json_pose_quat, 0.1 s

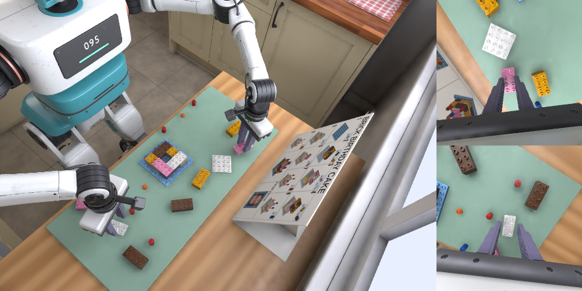R 435 -266 58, 0 0 -100, 28 -96 0, 40. L 573 176 48, 1 0 -100, -92 38 -1, 24. Base. Camera 723 -365 866, -22 50 -84, 82 56 12
{"right": {"position": [0.435, -0.266, 0.058], "rotation": [0.001, -0.990, -0.139, 0.000], "gripper": 0.040}, "left": {"position": [0.573, 0.176, 0.048], "rotation": [0.004, -0.556, 0.831, -0.001], "gripper": 0.024}, "base": [0.000, 0.000, 0.000]}

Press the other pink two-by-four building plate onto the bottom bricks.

{"left": {"position": [0.550, 0.157, 0.056], "rotation": [0.000, -0.490, 0.872, 0.001], "gripper": 0.000}}
